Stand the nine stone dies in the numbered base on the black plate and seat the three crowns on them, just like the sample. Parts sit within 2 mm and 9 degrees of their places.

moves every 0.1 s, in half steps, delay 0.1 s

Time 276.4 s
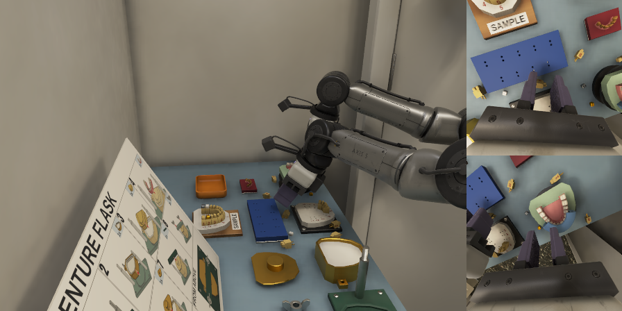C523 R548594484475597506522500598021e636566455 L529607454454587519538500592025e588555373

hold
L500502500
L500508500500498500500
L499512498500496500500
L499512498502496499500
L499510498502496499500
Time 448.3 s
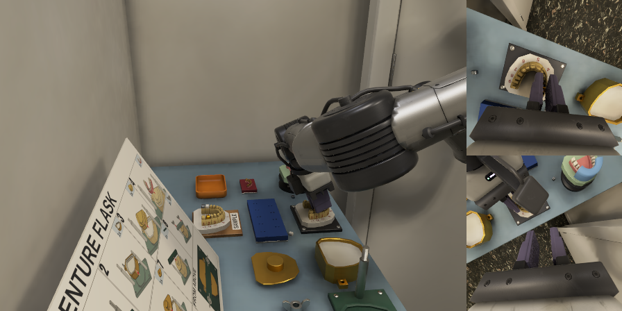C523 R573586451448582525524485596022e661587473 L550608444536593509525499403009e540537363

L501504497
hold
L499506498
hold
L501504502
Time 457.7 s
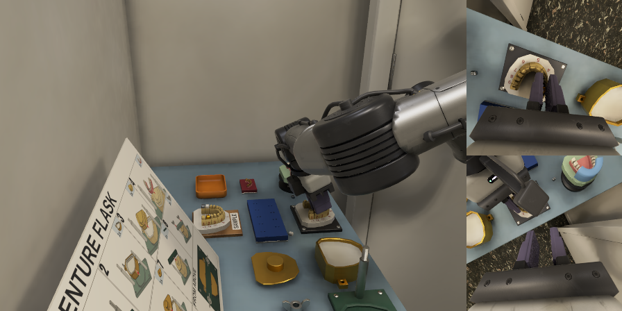C523 R573586451448582525524486596022e661587473 L550608444536593509524500403009e541538363

hold
L504504502499496498500
L504502502499494498500
L504502500
L504504500502504499500
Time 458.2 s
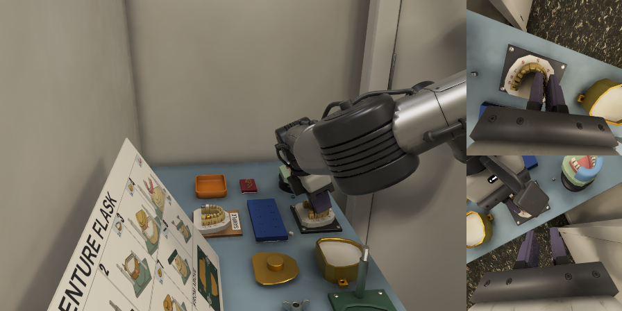C523 R573586451448582525524486596022e661587473 L550608444536593509524500403009e541538363

L504504500502508499500
L503504498502504499500
L502504499499496498500
L500504500497494499500
hold
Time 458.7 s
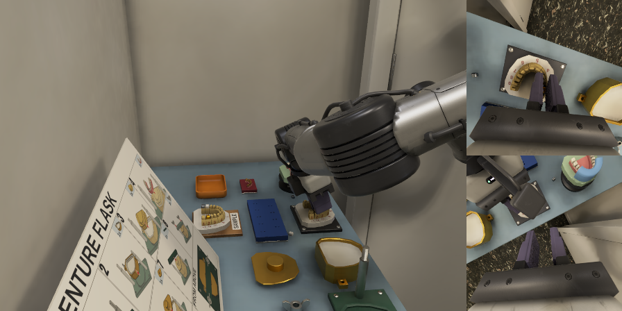C523 R573586451448582525524485596022e661587473 L550608444537593509523501403009e541538363

L502504499500502500500
L503504501503506501500
L504504502
L504504502499500498500
L503502505497494499500
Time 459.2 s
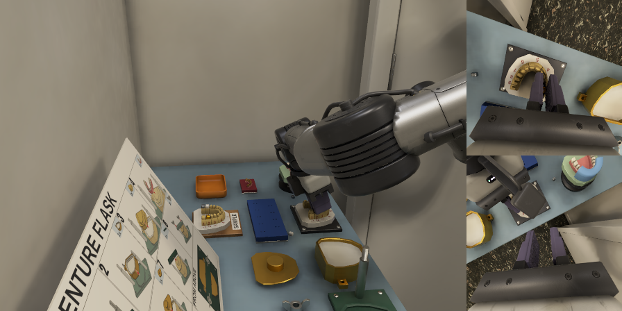C523 R573586451448582525524486596022e661587473 L550608444536593509522501402009e541538363

L506502506499494498500
L508502505502502499500
L507502503503506501500
L506500501503506501500
L506502501502502499500
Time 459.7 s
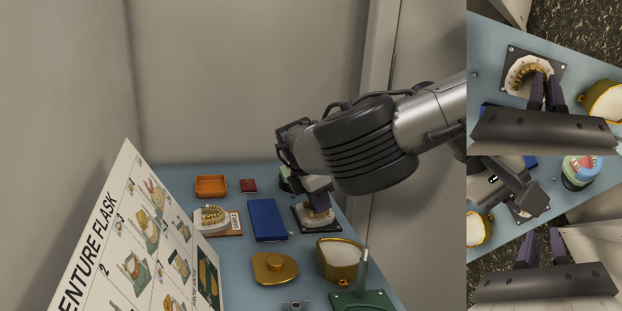C523 R573586451448582525524486596022e661587473 L550608444536593509523500403009e541538363

L507502503499496498500
L506502501499494498500
L504502500
L506502499502504499500
L505504497502508499500
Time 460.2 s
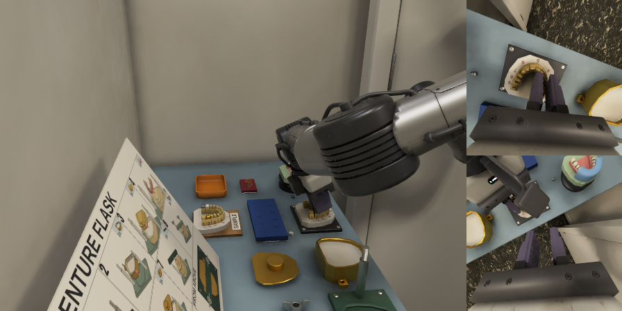C523 R573586451448582525524485596022e661587473 L550608444536593509525500403009e541538363

L502504496502504499500
L502506496499496498500
L502506499496494498500
L502506499
L502504496502504499500
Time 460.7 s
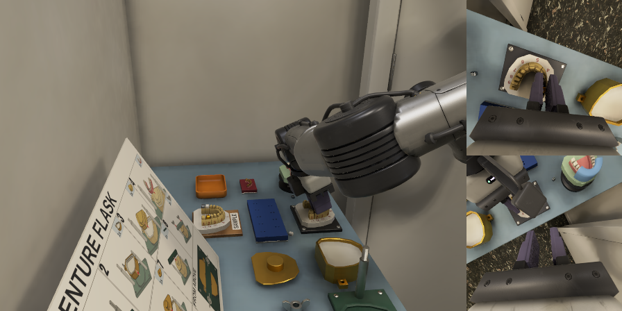C523 R573586451448582525524485596022e661587473 L550608444536593509524500403009e541539363

L502504499503506501500
hold
L502504503499498498500
L502504503497494499500
L503504505
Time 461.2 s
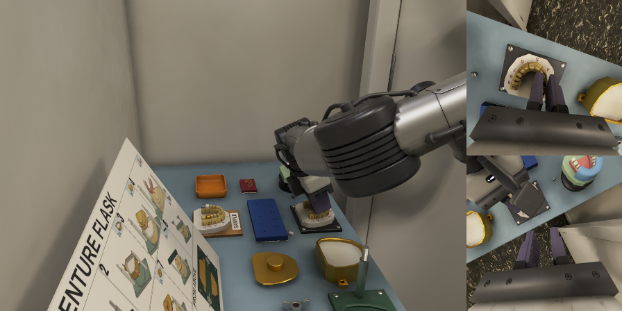C523 R573586451448582525524486596022e661587473 L550608444537593509523500403009e541539363

L503502505500502500500
L503502505503506501500
L504502507504506500500
L506502506502500499500
L506502506499494498500
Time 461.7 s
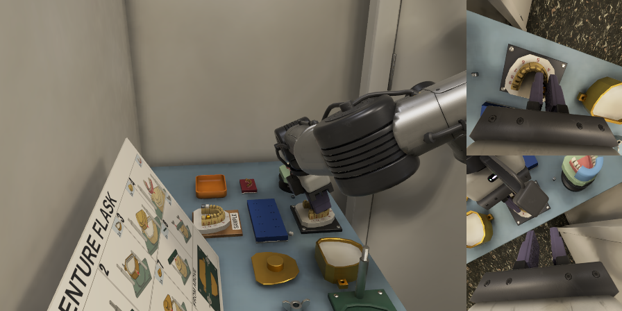C523 R573586451448582525524486596022e661587473 L550608444536593509522500402009e541539364

L508500505
L508500505502500499500
L507502503503506501500
L508502502503508501500
L508502502502502499500
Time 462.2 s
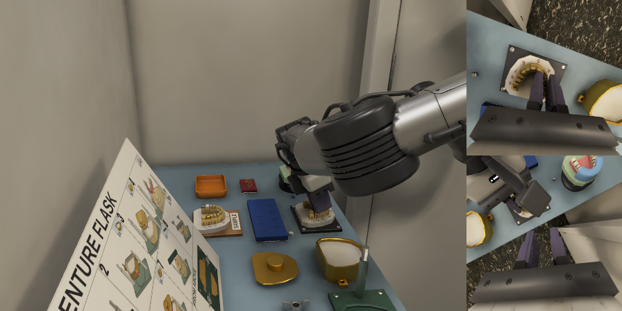C523 R573586451448582525524486596022e661587473 L550608444536593509523500403009e541539364

L507502500501496497500
L509502499499494498500
L508502497499498498500
L507504496502504499500
L507504496502508499500
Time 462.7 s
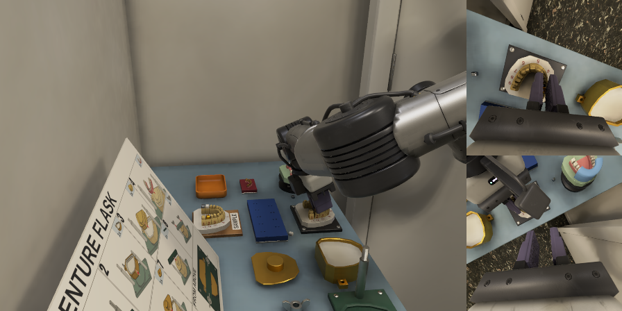C523 R573586451448582525524485596022e661587473 L551608444536593509525500403009e541539363

L506504494501504497500
L504506495499498498500
L505506497496494498500
L502506496
L501506494500502500500
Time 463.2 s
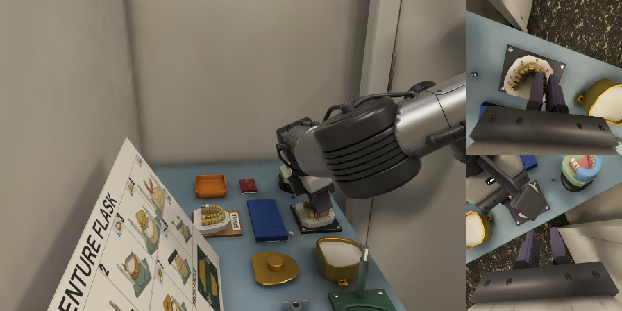C523 R573586451448582525524485596022e661587473 L551608444536593509524500403009e541539362

L501506494503506501500
hold
hold
hold
L502506496499498498500
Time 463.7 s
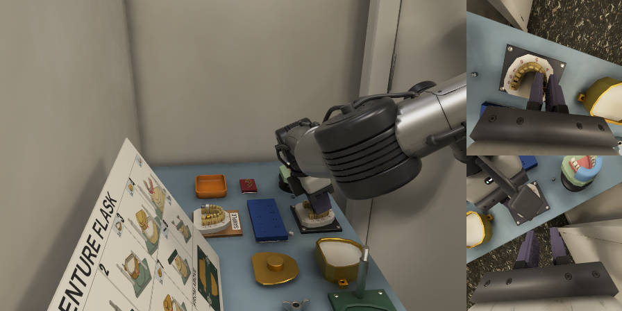C523 R573586451448582525524485596022e661587473 L550608444536593510522502402009e541539362

hold
L502504496497498499500
L501504497
hold
hold
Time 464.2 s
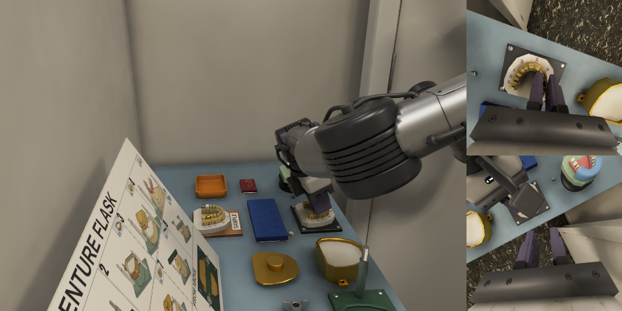C523 R573586451448582525524485596022e661587473 L550608444536593510523501403009e541539362

hold
L501502494499500498506
hold
hold
L501504497
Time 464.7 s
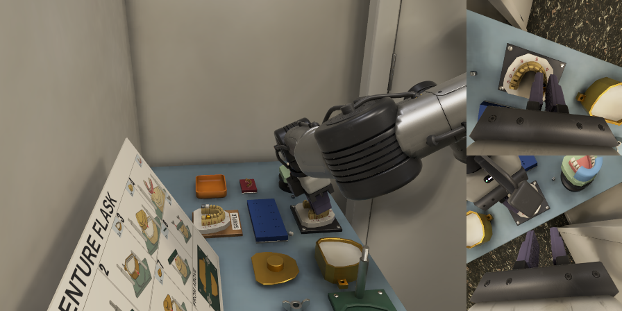C523 R573586451448582525524485596022e661587473 L550608443537593509523501403009e541539362

hold
hold
hold
L500498500
L502492499
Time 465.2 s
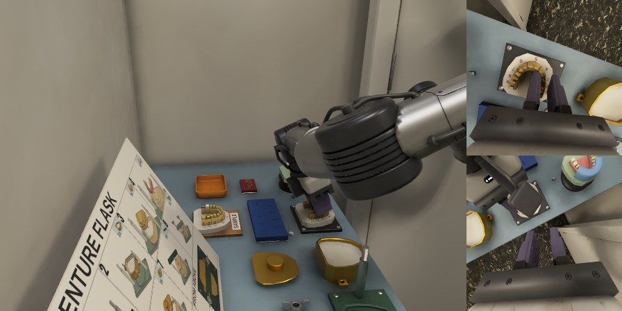C523 R573586451448582525524485596022e661587473 L550608443537593509523500403015e541539362

L500482500
L498476501
L498482501
hold
hold
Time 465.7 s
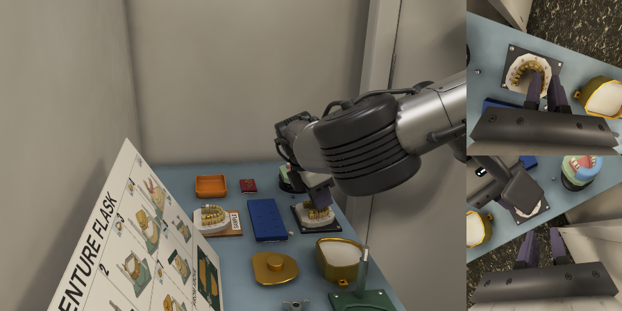C523 R573586451448582525524485596022e661587473 L550604443537593509523500403015e540537361

hold
L481502496489476505492
L462502493479450511500
L457502491473434514500
L464502492473430514500
